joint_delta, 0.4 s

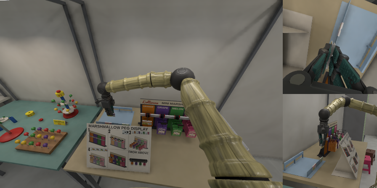R joints 105 2 73 87 -75 -74 -3, 693 249 215, 2 1 -100, 99 -12 2, 8. Torso joints 672. Base. Camera 139 0 760, 84 0 -55, 0 -100 0

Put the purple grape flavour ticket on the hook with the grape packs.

R545599507624509488519499 B500500500
